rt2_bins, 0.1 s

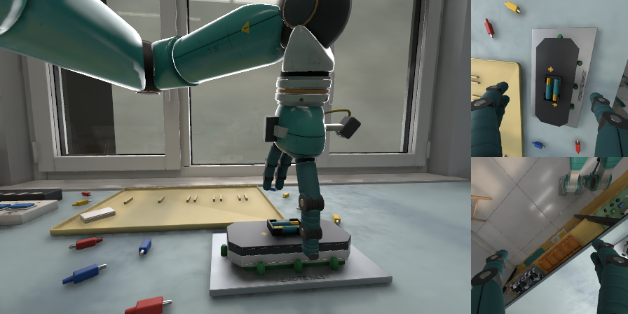R 347 -270 237, 0 0 -100, 0 100 0, 126, tips 0 -75 146, 12 74 147, -12 74 147. L 431 140 84, 22 15 -96, -73 -63 -26, 126, tips 0 74 146, 12 -73 147, -12 -73 147. Base. Head 34 6. Camera 163 52 184, 82 56 -10, 56 -83 0

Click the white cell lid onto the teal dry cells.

0 128 128 128 128 128 128 0 128 128 128 128 128 128 128 128 128 128 129 136 128 128 130 12 128 119 128 128 134 128 128 134 128 128 128 128 128 128
